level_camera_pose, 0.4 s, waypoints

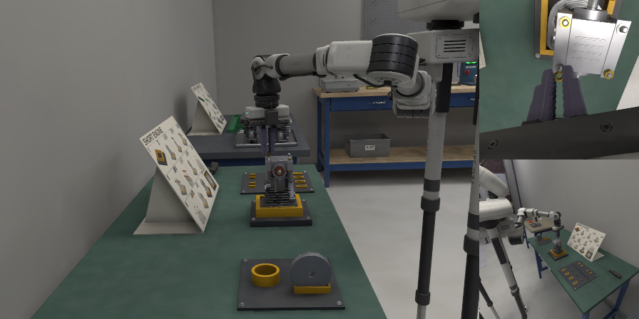R 67 266 1199, -1 100 0, 96 1 28, 9. Base. Camera 1290, -1 23 97, 100 4 0
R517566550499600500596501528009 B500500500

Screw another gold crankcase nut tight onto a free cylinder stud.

R517569550499600500593501536007
